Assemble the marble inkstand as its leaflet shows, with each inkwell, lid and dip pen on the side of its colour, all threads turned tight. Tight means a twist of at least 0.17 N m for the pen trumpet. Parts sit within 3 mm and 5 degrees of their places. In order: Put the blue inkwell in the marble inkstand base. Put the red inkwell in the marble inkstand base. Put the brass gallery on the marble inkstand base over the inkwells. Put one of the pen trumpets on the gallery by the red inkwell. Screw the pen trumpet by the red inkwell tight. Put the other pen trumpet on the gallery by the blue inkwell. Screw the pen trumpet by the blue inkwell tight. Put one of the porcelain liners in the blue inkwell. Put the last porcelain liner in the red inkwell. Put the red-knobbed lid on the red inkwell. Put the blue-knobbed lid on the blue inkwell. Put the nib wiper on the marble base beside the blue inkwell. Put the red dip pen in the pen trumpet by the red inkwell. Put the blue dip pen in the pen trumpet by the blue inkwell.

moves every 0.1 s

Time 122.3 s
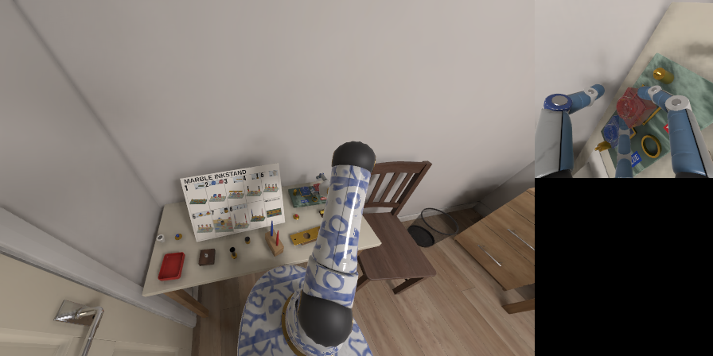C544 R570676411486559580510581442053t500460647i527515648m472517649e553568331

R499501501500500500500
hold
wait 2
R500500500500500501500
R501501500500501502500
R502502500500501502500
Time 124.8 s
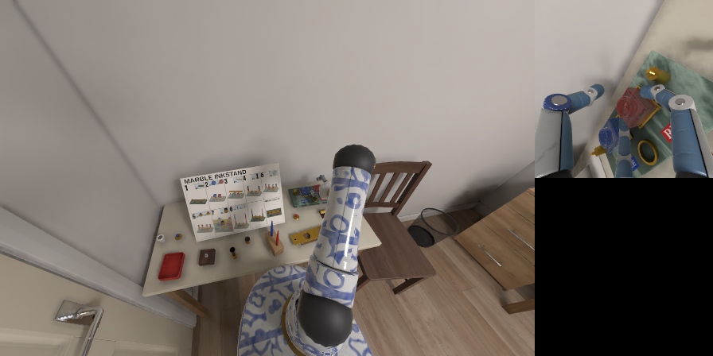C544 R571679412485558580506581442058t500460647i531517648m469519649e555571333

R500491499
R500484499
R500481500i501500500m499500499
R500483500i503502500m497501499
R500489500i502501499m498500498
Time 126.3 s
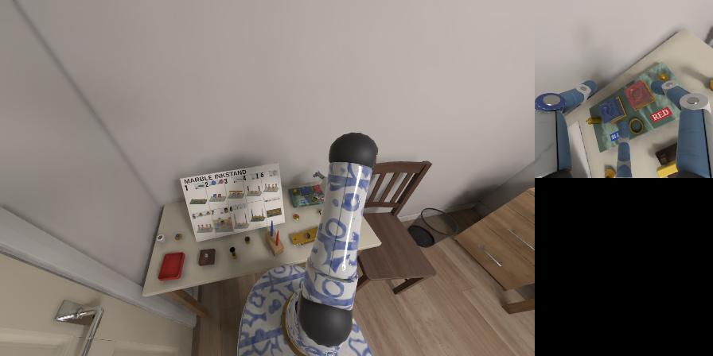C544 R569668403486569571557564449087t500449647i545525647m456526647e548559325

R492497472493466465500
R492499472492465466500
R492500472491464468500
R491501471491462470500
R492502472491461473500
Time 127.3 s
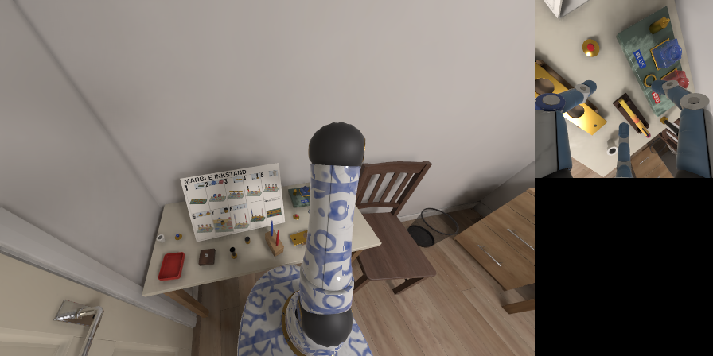C544 R560670374494594533575483563088t500448647i545526647m456526647e533547314

R492507473488456485500
R492508473488455487500e488502501
R492510473488455489500
R492513473487454491500
R492517474488459494500
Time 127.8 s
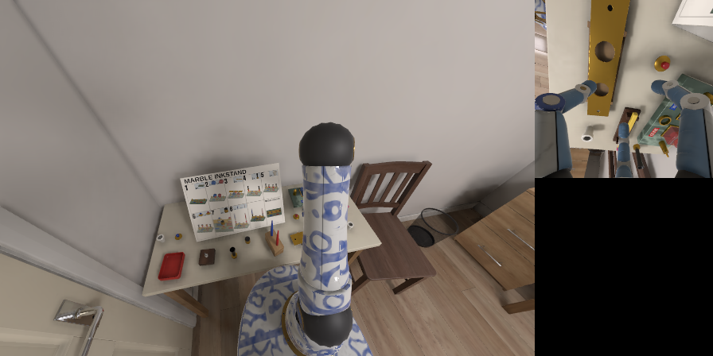C544 R557675359498599510499490600088t500448647i545526647m456526647e528547314

R492522476490469496500
R494522481494482498500
R497518488497492499500
R499511494499498500500
hold
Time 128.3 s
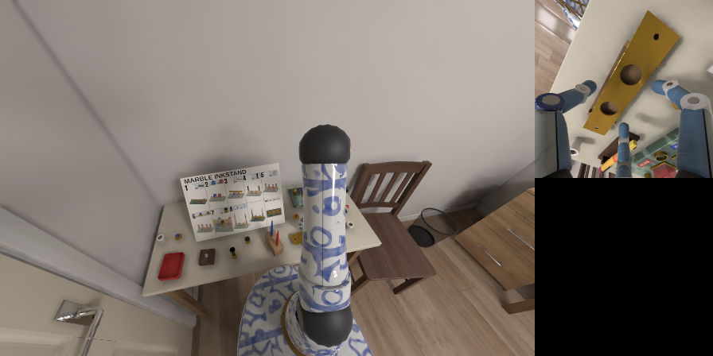C544 R554684350500600500468500595088t500448647i545526647m456526647e529551318

hold
R500500500
hold
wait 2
R500507501501500501500
R500513502502500502500
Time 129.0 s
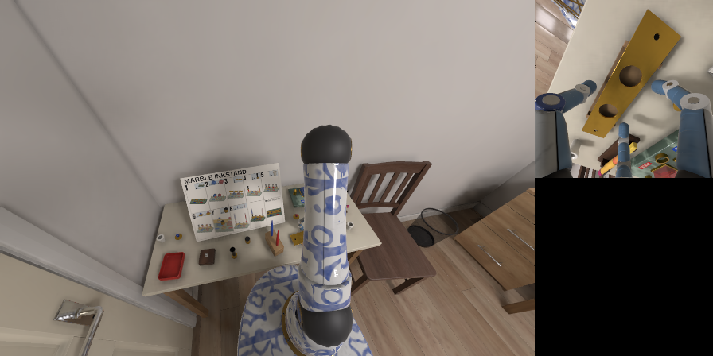C544 R554686351499600501469499595088t500448647i545526647m456526647e530551319

R501514502
R500511500
R499507499
R500502500
hold
hold
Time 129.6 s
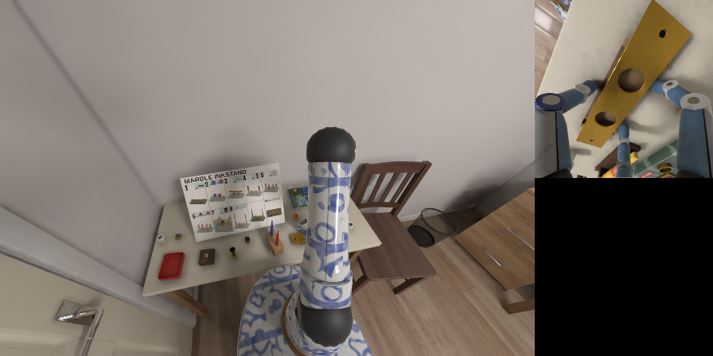C544 R554690351498600502469498595088t500448647i545526647m456526647e534554322

Rt500508500i495497500m505497500
hold
Rt500508500
Rt500507500i495497500m505497500
Rt500507500i495498500m505497500
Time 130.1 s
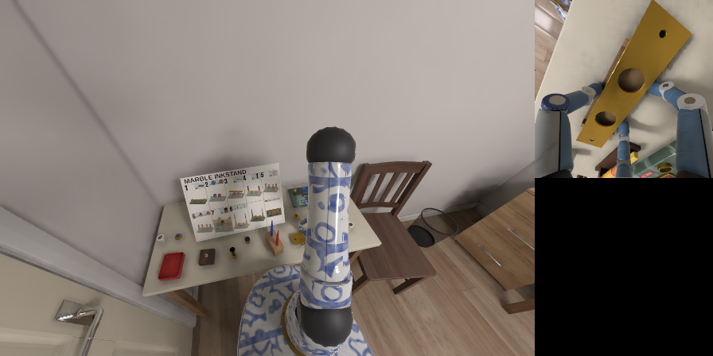C544 R554690351498600502469498595073t500458647i540523647m461523647e534554322

Rt500508499i495497500
Rt500508498i495497499m505497499
Rt500508498i496496499m504496499
Ri496495499m504495499
Ri497494499m503494499
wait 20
R500491500501501500500
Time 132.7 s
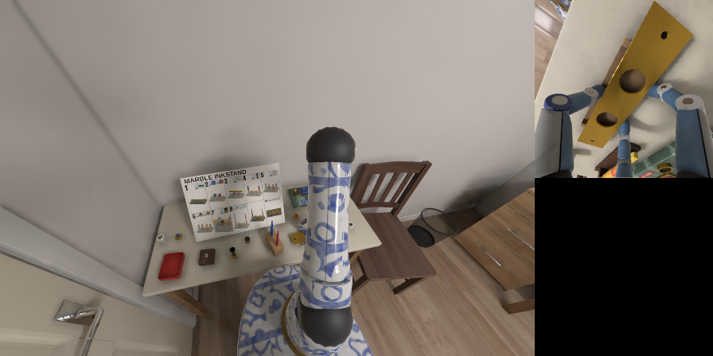C544 R554690351498600502469498595067t500461647i537523647m464522647e534554322

R499481503
R497465511500502500500
R494454522499503500500
R490457534499503500500e474493489
R488467541499503499500e478503501
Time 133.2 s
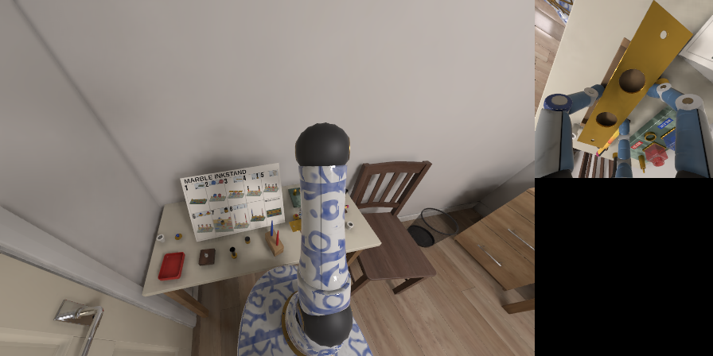C544 R552673360498600502473498596067t500461647i536522647m464522647e525548315

R490482535
R494494522
R498499510
hold
hold
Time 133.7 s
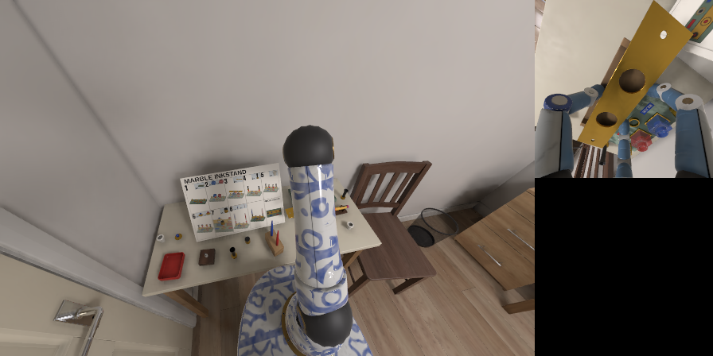C544 R549669370499600501474499597067t500461647i536522647m464522647e521550317

hold
R500500500
hold
B500499500
B500498500
